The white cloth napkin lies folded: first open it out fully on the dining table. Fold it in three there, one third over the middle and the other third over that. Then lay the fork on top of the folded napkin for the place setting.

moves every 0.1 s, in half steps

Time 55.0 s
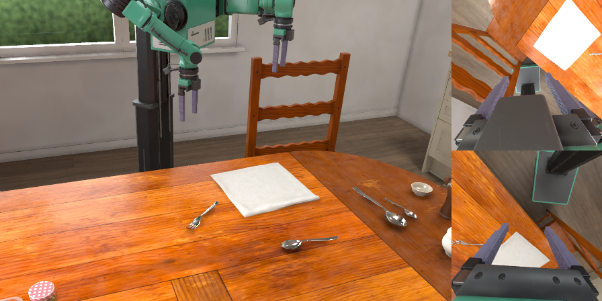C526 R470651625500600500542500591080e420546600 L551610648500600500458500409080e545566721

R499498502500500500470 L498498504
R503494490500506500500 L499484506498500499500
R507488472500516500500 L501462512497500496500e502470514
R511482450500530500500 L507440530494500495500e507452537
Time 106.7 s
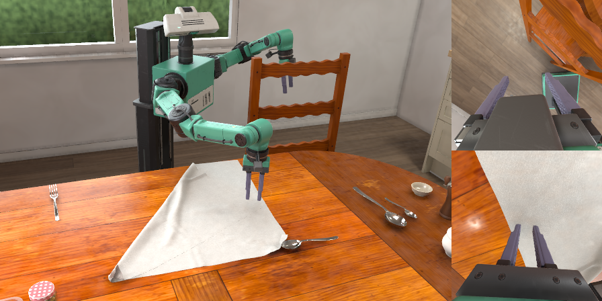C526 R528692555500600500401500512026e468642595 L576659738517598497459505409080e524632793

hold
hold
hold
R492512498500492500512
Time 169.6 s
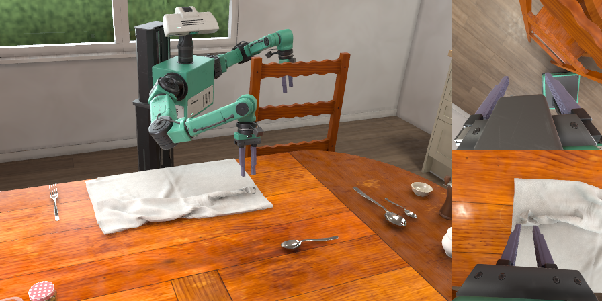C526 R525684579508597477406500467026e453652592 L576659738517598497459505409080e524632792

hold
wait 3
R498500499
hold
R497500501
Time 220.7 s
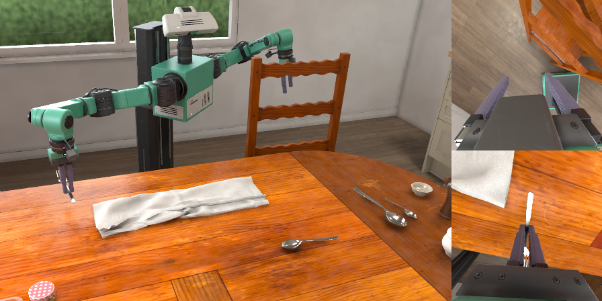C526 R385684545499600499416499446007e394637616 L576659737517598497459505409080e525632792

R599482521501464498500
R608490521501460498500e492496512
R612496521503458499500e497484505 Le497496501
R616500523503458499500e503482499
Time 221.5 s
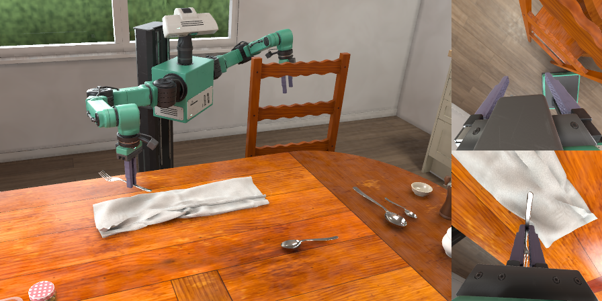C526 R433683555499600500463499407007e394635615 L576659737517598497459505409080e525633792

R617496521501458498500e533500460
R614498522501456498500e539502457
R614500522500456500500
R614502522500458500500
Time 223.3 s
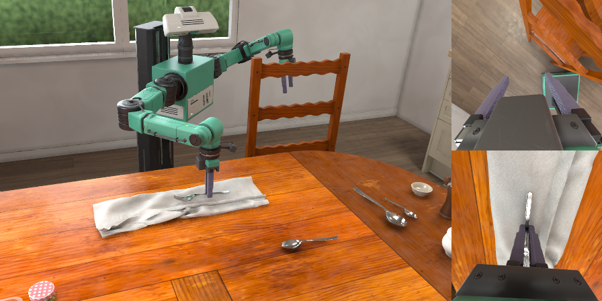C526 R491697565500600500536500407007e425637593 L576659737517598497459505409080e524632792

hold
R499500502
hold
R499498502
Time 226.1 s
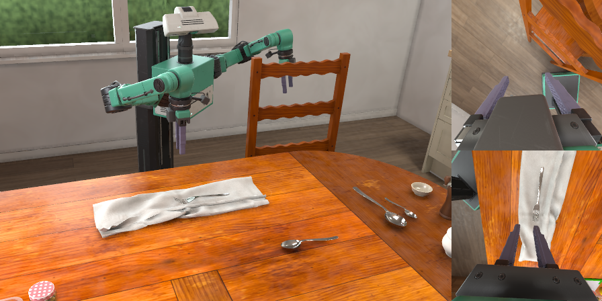C526 R468657567500600500536500407028e412626600 L576659737517598497459505409080e524632792

hold
hold
hold
hold
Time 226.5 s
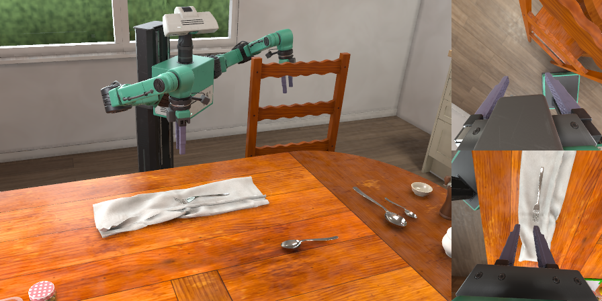C526 R468657567500600500536500407028e412626600 L576659737517598497459505409080e524632792

done
